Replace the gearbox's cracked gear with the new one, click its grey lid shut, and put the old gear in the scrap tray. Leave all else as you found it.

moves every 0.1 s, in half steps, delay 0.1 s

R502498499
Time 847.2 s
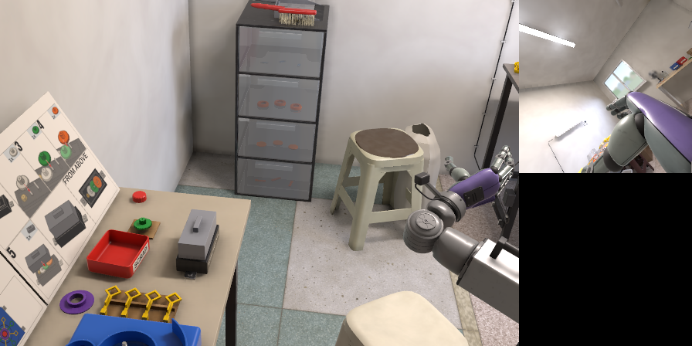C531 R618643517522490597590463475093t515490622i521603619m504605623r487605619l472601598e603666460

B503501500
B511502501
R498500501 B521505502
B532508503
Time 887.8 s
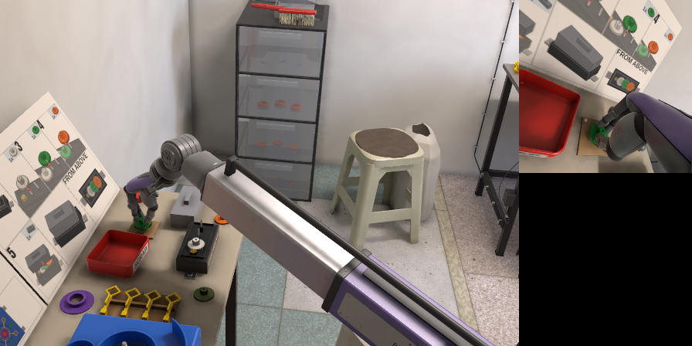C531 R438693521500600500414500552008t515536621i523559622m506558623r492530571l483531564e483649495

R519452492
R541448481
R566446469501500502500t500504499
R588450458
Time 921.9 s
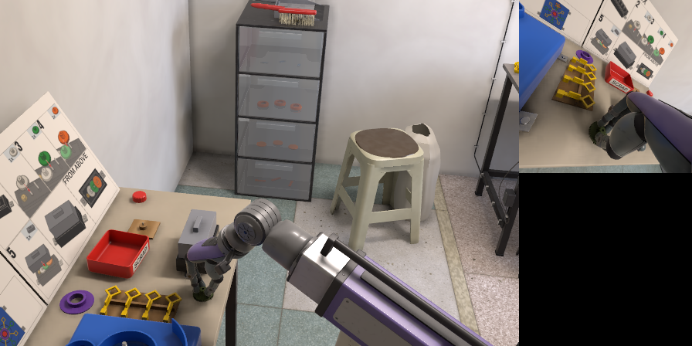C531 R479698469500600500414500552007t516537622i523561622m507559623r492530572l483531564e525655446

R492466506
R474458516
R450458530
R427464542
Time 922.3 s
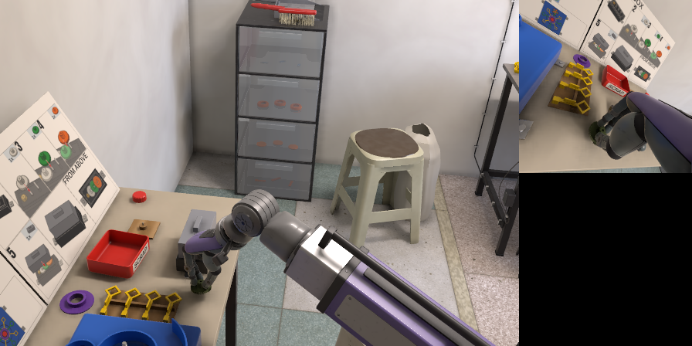C531 R477692471500600500414500552007t516537622i523561622m507559623r492530571l483531564e523650447

R411474550
R404482555
R402488556i500499500m499495498r500500498l501500500
R402490556
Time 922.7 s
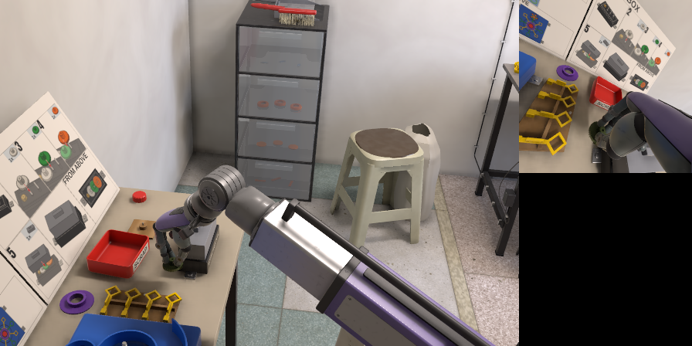C531 R460687480500600499414501552007t516538622i523561622m507559623r492530571l483531564e506644457

R406492554t499505499i500498500r500500497l501500499
R409496551
R422498545r500500497l501500499
R439500535
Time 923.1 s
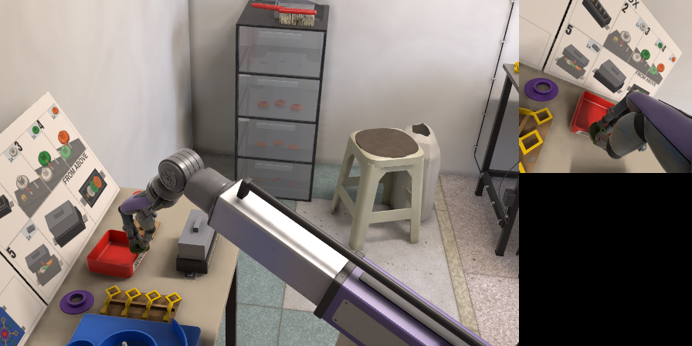C531 R441685491501600499414501552006t515538622i524560622m506558623r492530570l483531562e487642468

R462498522t499503499i499500500m500497499r499500499l501500501
R481498511t500502499i500501500r499500501l500500502
R495498503m500498499r499500502l500500504
R500500500t500502499r500500503l500501504
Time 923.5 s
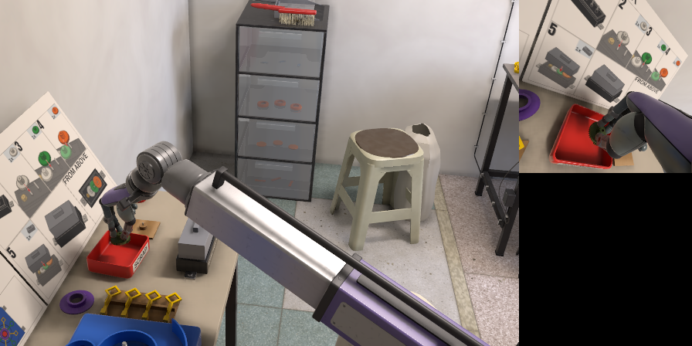C531 R432686496500600499414500552007t515537622i523560622m506558623r492530570l483531562e478642473

Rr500501503l501501504
hold
Rt499503499m500497499
R502498499t499504499i500499500r500499498l501500500
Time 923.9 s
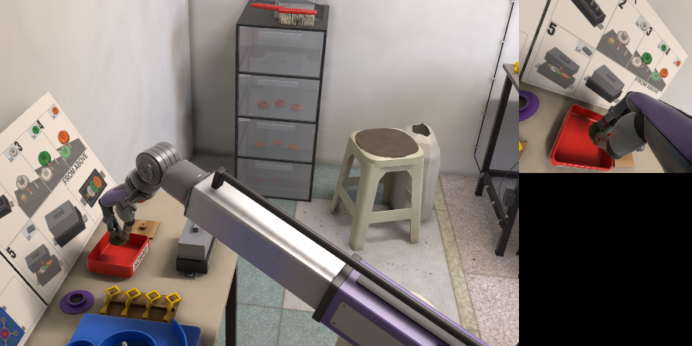C531 R431686496500600500414500552007t515537622i524561623m506558623r492531574l482531566e478642473

R497508492502500503500r500499497l501500499
R492520489503500505500
R493536490t500503499
R497542495t500502499
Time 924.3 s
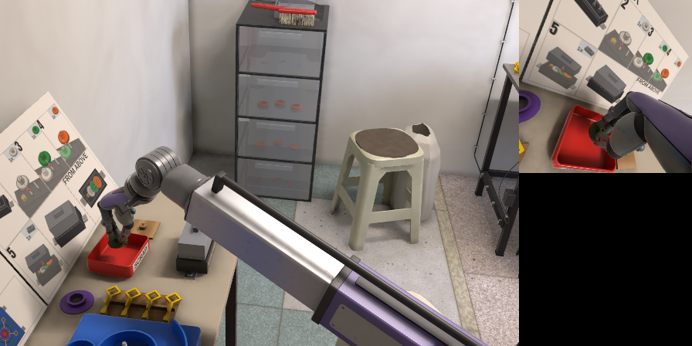C531 R430688495498600501414498552007t515538622i524560622m506558623r492530573l483531565e478645471

R502540499500500503500r499500500l500500501
R502530499m500498499l500500502
R503514500r500500501
R502506499l501501502
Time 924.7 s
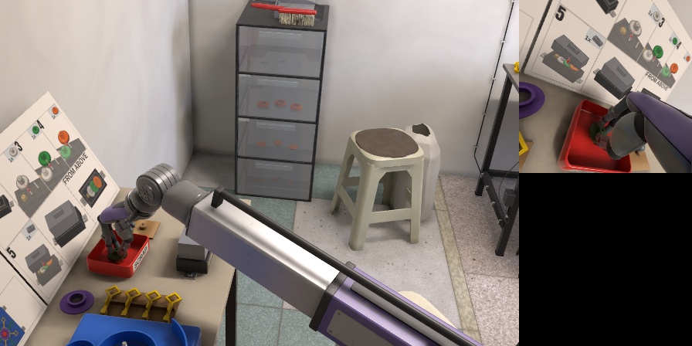C531 R430696495497600501414497552007t515537622i524560622m506558623r491530573l482531565e478652470

Rm500497499
Rr500500499l501500500
Rt500503499r500500498
hold
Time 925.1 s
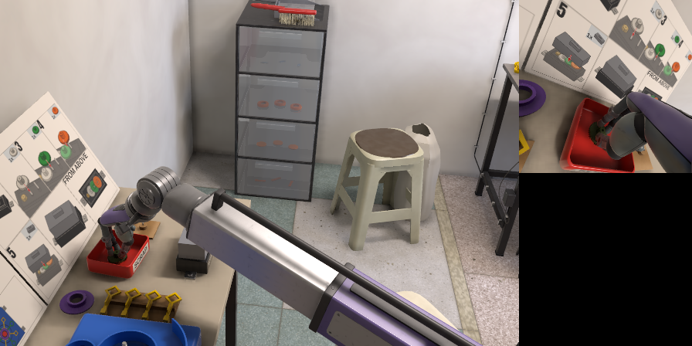C531 R430697494497600501414497552007t515537622i524560622m506558623r492530574l482531566e478653470

hold
Rt500501500m500499500r500500499
R503496500t500499500m500500499r500500501
R503494500i500501500m500501500
hold
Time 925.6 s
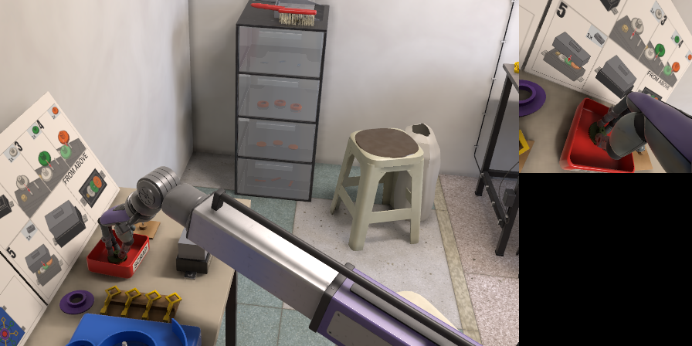C531 R430697494497600501414497552008t515536622i524560622m506558623r492530574l483531566e478653470

Rt500499500i500502500m500501500
R502494499i500502500m500502500r500500499
R502482499t500495500i500505500m500506500r499500500l500500501
R502468499t500499500i500501500m500502500r500501502l500501502
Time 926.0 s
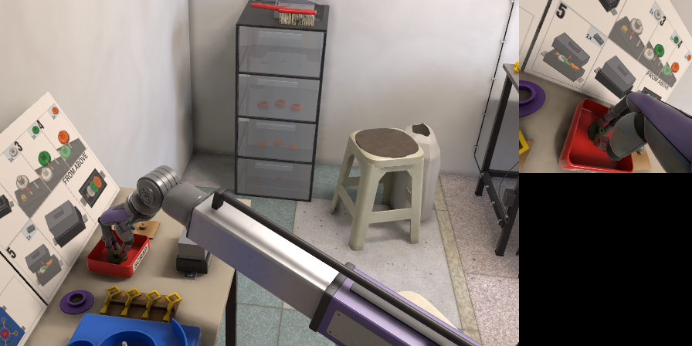C531 R430696495497600501414497552011t515535622i524562623m506560623r492530574l483531566e478652470

R504448499t500496500i500503500m500504500
R509430496t500494500i500505500m500505500r500501502l500501502
R519414492502500503500t500490500i500509500m500509500l500501502
R529406485505500507500t500489500i500510500m500510500r499500501l500501502
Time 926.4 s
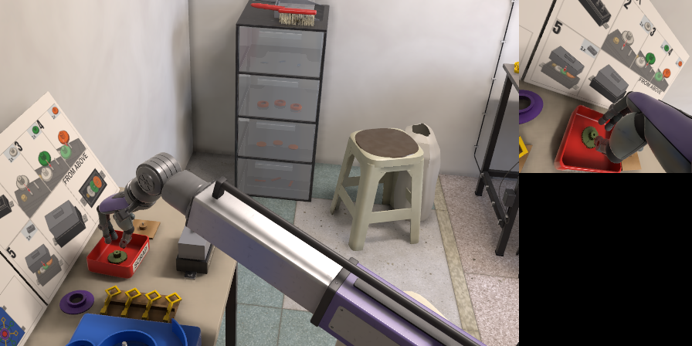C531 R431687494497600501414497552020t515531622i524566623m506565623r492531577l482532568e479645470

R540412477510500515500t500489500i500511500m500511500
R548426474513500522500t500489500i500511500m500511500l500500502
R551446472515500529500t500490500i500510500m500510500
R549460473516500530500i500505500
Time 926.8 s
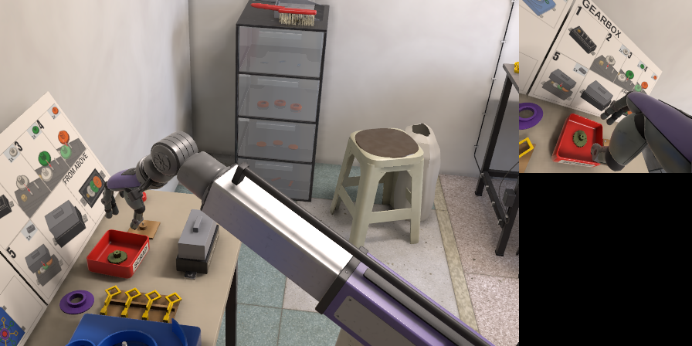C531 R437670490488599507415486551048t515517622i524580623m506579623r491531578l482532570e489633464

R544474476516500530500
R539482480515500529500
R530490484513500522500
R521494488509500516500
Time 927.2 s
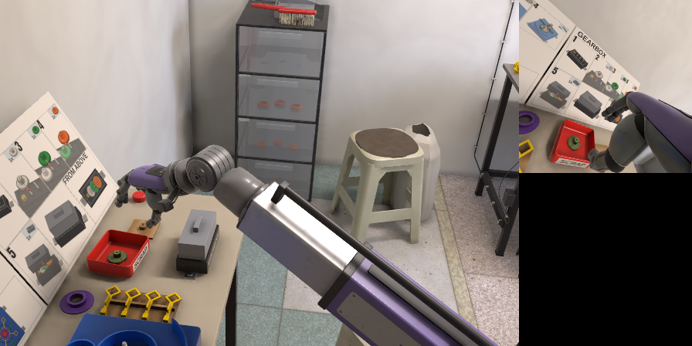C531 R445664486468593518420464548059t515511622i524585623m506585623r491531578l482532570e505637455

R513496494506500508500
hold
R502498499501500502500
hold
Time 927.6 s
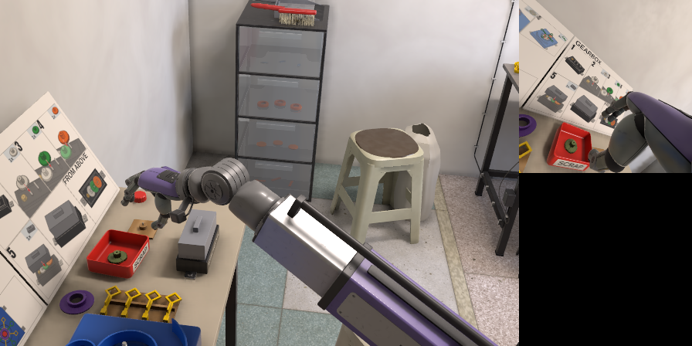C531 R448663485461589522423455546059t515511622i524585623m506585623r491531578l482532570e510640452

R502500499
hold
hold
hold
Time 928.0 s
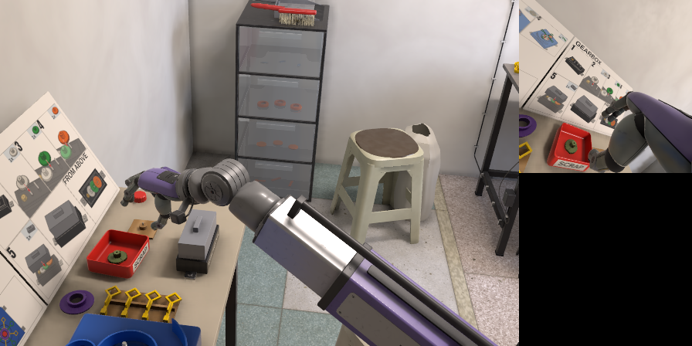C531 R447663484461589522424455546059t515511622i524585623m506585623r491531578l482532570e510640452

hold
hold
hold
hold
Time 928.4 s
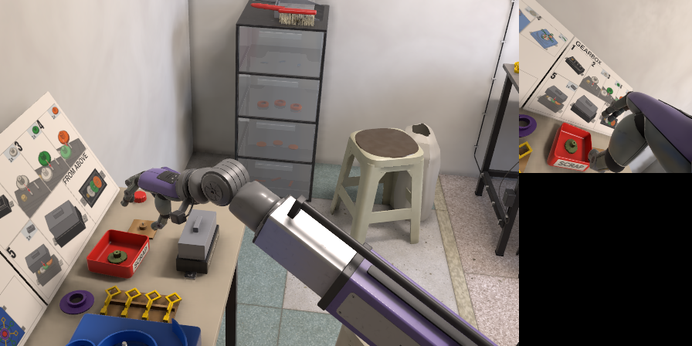C531 R448663484461589522424455546059t515511622i524585623m506585623r491531578l482532570e510640452

done
